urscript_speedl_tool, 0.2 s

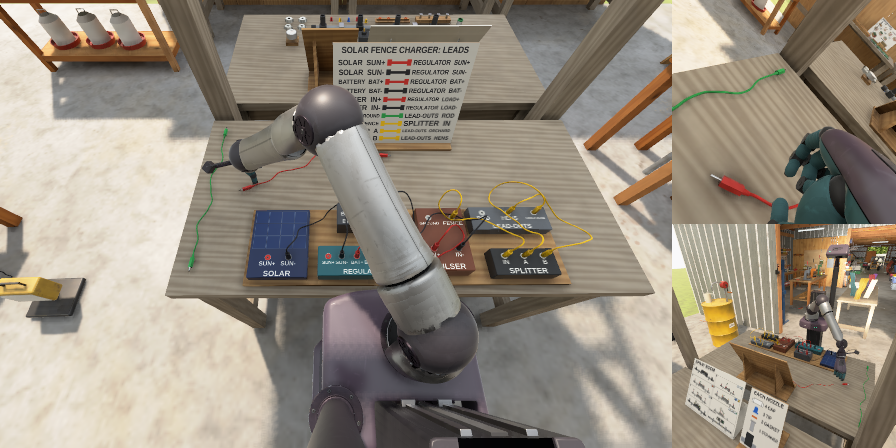R -267 730 570, 1 100 0, -30 0 95, 13, tips 18 27 106, 18 67 107, 6 43 74, -10 40 66, -22 39 60. Base. Head 0 62. Camera 1642, 0 88 47, 100 0 0

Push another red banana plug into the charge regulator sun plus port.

speedl(in_tool([0.000, 0.002, 0.007, 0.00, 0.01, -0.01]), a=5)
rq_move(223)
set_thumb([0.000, 0.000, 0.000])
set_index([0.000, 0.000, 0.000])
set_middle([0.000, 0.000, 0.000])
set_ring([0.000, 0.000, 0.000])
set_little([0.000, 0.000, 0.000])
set_base([0.000, 0.000, 0.00])
set_head([0.00, 0.00])
